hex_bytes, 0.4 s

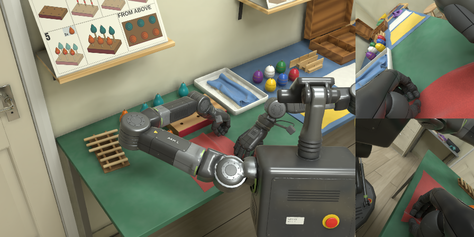R 269 1070 1089, -3 100 -2, -82 -4 -58, 5, tips 16 41 119, 20 59 123, 4 64 123, -13 70 122, -27 72 109. L 170 1070 1245, 1 100 0, -82 1 -57, 5, tips 16 -41 120, 21 -59 123, 4 -64 124, -13 -67 122, -27 -69 109. Base. Camera 1083, 0 62 78, 100 0 0

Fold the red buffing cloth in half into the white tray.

8038017FF8008008009F07D667288A8108E183C8008678298008008008008008008048027FD800800800AA58028118048017DA802800800800800800800800800800800800800
